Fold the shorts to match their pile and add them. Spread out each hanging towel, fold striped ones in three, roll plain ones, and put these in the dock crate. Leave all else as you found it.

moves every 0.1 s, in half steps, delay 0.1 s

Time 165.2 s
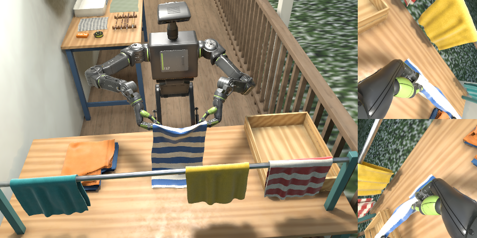C541 R469758536591533475459566438000t515540626i521553626m505550627r487547622l473549609e380738615 L521757539413533464451434557000t514460625i521448626m503451626r487453622l472451609e588765624

R499536542509500501500e483508514 L498534540508502500500
R499536542509500501500e485502513 L498536540508502500500
R499536542508500500500 L499536542509500501500
R498536540508500500500 L497536543509500501500
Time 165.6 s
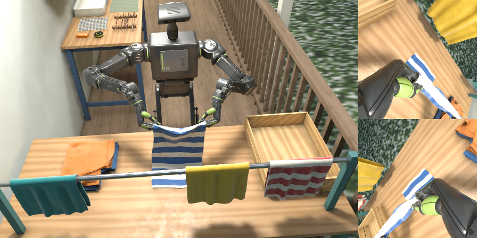C541 R468765544591535476458570442000t515541626i521553626m505550627r487547622l473549609e376740619 L521765547413535466451431554000t514460625i521448626m503451626r487453622l472451609e591769629

R498536540509498501500 L497536543508500500500
R499536542509498501500 L499536542508500500500e518510526
R499536542509500501500 L498536540509500501500
R499538542509500501500 L498536540509502501500
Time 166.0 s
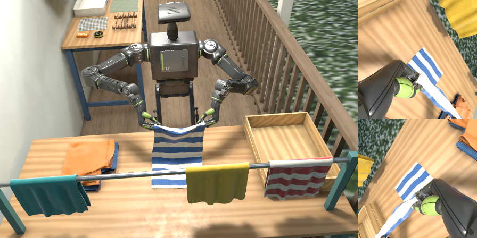C541 R468774554590537479458573447000t515541626i521553626m505550627r487547622l473549609e373742622 L520774557413537468452427549000t514460625i521448626m503451626r487453622l472451609e595772635

R499536542508500500500 L497538543511502501500
R496536541508500500500 L497536543510500499500
R497536543509500501500 L497536543508500500500
R499536542509500501500 L498536540506500500500
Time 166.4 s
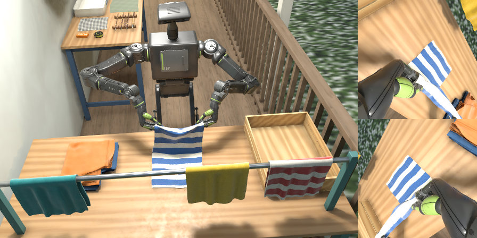C541 R467782561590538481457576451000t515541626i521553626m505550627r487547622l473549609e371745625 L520782564413539471452424544000t514460625i521448626m503451626r487453622l472451609e598775641

R498538540507500502500 L498536540508500500500
R498538540507498502500 L499536542508500500500
R498536540506500500500 L499538542508500500500
R499536542506500500500e493504511 L496536541506500500500
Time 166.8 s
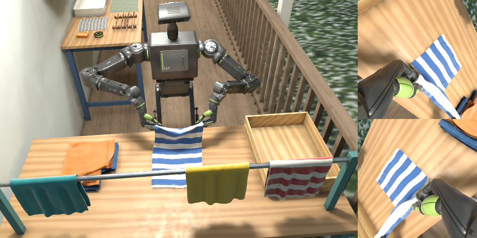C541 R467790570590540483457578455000t515541626i521553626m505550627r487547622l473549609e369748628 L519790573413541473451422540000t514460625i521448626m503451626r487453622l472451609e600778647

R499538542509500501500 L496536541508500500500
R496536541509500501500 L499536542508500500500
R496536541507500502500 L499536542508500500500
R499536542509500501500 L499536542509500501500
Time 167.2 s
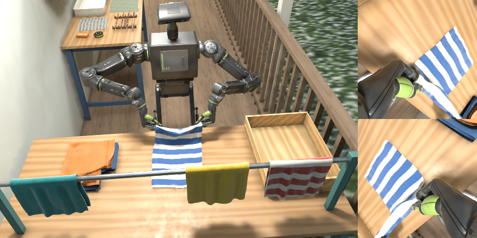C541 R466799579590542486456580460000t515541626i521553626m505550627r487547622l473549609e367750631 L519799582413542475451420535000t514460625i521448626m503451626r487453622l472451609e602780652

R499536542509500501500 L497536543509500501500e510500526
R497536543509500501500 L497536543508500500500
R497534545507500502500 L497534543508500498500
R497534545505500503500 L497534545506500498500
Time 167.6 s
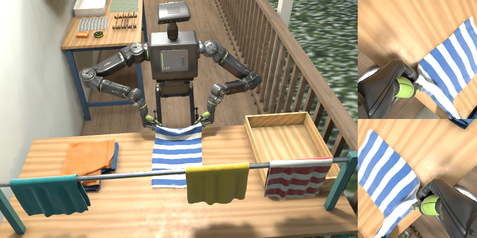C541 R466807588589543488455582465000t515541626i521553626m505550627r487547622l473549609e366752633 L518807591413544478451418530000t514460625i521448626m503451626r487453622l472451609e604780658

R499534544505502503500 L497532545506500498500
R497534545506502505500 L497532545506500498500
R497530543506500505500 L497530543505498496500
R499524536505500503500 L497524539505498496500
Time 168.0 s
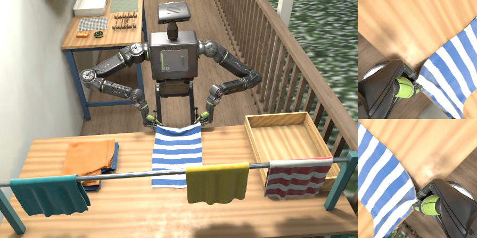C541 R465814597588546489453582468000t515541626i521553626m505550627r487547622l473549609e365756635 L517814600414546479449418526000t514460625i521448626m503451626r487453622l472451609e605781664

R498516528505500503500 L498518528506500498500
R498508515 L500508515
hold
hold
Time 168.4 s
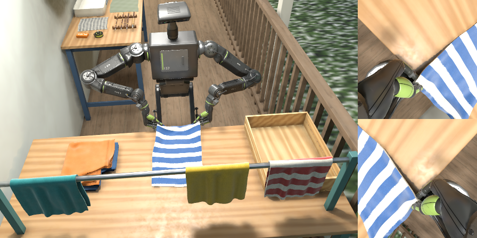C541 R465817601588547490452583470000t515541626i521553626m505550627r487547622l473549609e365757636 L517817604414547480449418524000t514460625i521448626m503451626r487453622l472451609e606782666

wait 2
L498498501
R500498500
hold
L500498500
hold
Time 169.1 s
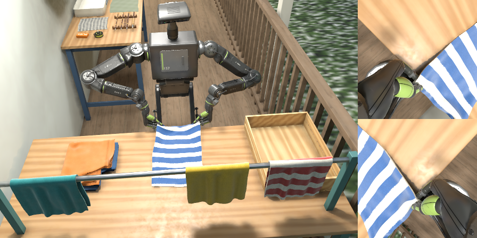C541 R465817601588547490452583470000t515541626i521553626m505550627r487547622l473549609e365757636 L517817604414547480449418524000t514460625i521448626m503451626r487453622l472451609e605782665

hold
R498500501t506542477i497477489 L501500502t506461478i498523489m502513493
Rt504530485i498485493m500494495r500505500l499505500 L503500501t505472486i499515493m501506495r500495501l499496500
R496502501t501506495i499501498m499507498r500510500l498511501 L504502501t502494496i500498498m501491499r500487501l499490501
Rt500488499i499511499m499512500r499518500l499516500 Lt501511499i499486500m500485499r499483500l500484500
R496500501t501485499i501513499m500516499r500514500 L503500503t500515500i498485500m501487499r501488499
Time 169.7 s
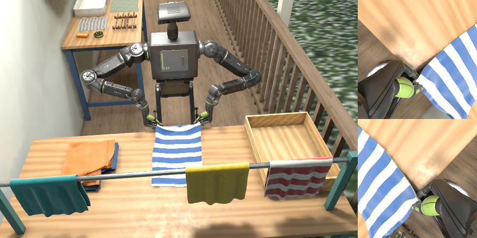C541 R464818601588547490452583470000t514541624i521556626m504553625r487553622l471556610e365757636 L518817604414547480449418524000t515459624i523445626m504446625r487445622l471444610e606782666

R496500501t501483500i500513500m500515500r500511500l501507499 L503500503t500517501i498487499m501488500r500491499l501493499
Rt500493500i500506500m500507499l501506500 L503500501t500508501i499496500m501495500l501495500
Ri500501500m500501500r500502500l501504500 Lt500501501
Rt500502501i500498500 Li500502500l500497500
